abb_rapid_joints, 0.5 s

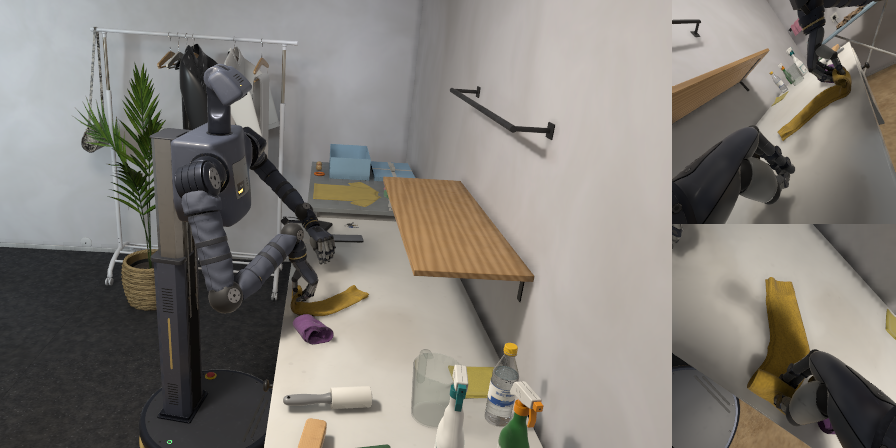R joints 19 20 -58 120 15 -104 50, 326 -57 158, -36 -9 -93, 91 20 -38, 2, tips 16 41 123, 22 58 126, 4 58 125, -13 51 122, -27 52 110. L joints -33 64 -11 115 -54 15 93, 350 240 156, 26 -29 -92, -63 68 -39, 0, tips 10 -43 121, 21 -48 125, 4 -52 126, -13 -51 122, -27 -53 109. Torso joints 751. Base. Camera 683 -1699 1042, -14 93 -35, 98 17 6
T_ROB_R: MoveAbsJ [18.8,19.6,-57.8,120.4,15.0,-104.0,50.3], vmax, fine, tool0;
T_ROB_R: g_MoveTo 2.3;
T_ROB_R: Set_thumb [16.0,40.8,122.8];
T_ROB_R: Set_index [22.1,58.1,126.2];
T_ROB_R: Set_middle [4.4,58.0,125.0];
T_ROB_R: Set_ring [-12.9,51.5,122.3];
T_ROB_R: Set_little [-27.4,52.4,109.5];
T_ROB_L: MoveAbsJ [-32.9,64.3,-11.1,114.5,-53.7,15.1,92.7], vmax, fine, tool0;
T_ROB_L: g_MoveTo 0.0;
T_ROB_L: Set_thumb [10.1,-42.7,120.7];
T_ROB_L: Set_index [21.3,-48.3,125.0];
T_ROB_L: Set_middle [3.8,-51.5,125.8];
T_ROB_L: Set_ring [-12.8,-51.0,121.9];
T_ROB_L: Set_little [-27.3,-53.1,109.5];
Set_torso [751.3];
Set_base [0.0,0.0,0.0];

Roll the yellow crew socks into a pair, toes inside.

T_ROB_R: MoveAbsJ [26.0,13.3,-53.7,103.0,30.8,-110.2,44.4], vmax, fine, tool0;
T_ROB_R: g_MoveTo 0.0;
T_ROB_R: Set_thumb [20.6,75.7,102.7];
T_ROB_R: Set_index [19.2,33.4,114.9];
T_ROB_R: Set_middle [4.8,45.5,119.1];
T_ROB_R: Set_ring [-12.6,51.1,121.8];
T_ROB_R: Set_little [-27.3,52.3,109.5];
T_ROB_L: MoveAbsJ [-32.6,64.2,-11.4,114.5,-53.7,15.2,92.7], vmax, fine, tool0;
T_ROB_L: Set_thumb [9.1,-42.8,120.5];
T_ROB_L: Set_index [21.0,-47.2,124.3];
T_ROB_L: Set_middle [3.3,-50.1,124.8];
T_ROB_L: Set_ring [-12.8,-51.1,121.9];
Set_base [0.1,0.0,0.0];
